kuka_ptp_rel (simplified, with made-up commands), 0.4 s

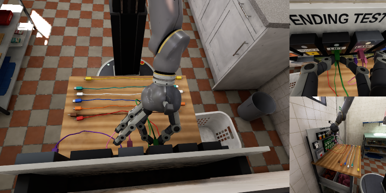R joints 13 46 19 109 53 -29 54, 752 -14 1065, 67 -13 -74, -19 -98 0, 9, tips 0 -18 175, 30 112 167, 0 14 177, -30 115 165. Torso joints 966. Camera 862 -120 1565, -45 17 -88, 16 98 11

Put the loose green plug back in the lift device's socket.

PTP_REL {A1 -1.37, A2 1.29, A3 -1.74, A4 -3.46, A5 1.70, A6 2.44, A7 -2.82}
GRIP(0.0)
SET_index({index_x 0.0, index_y -7.7, index_z 4.6})
SET_ring({ring_x 0.0, ring_y -8.9, ring_z 5.5})
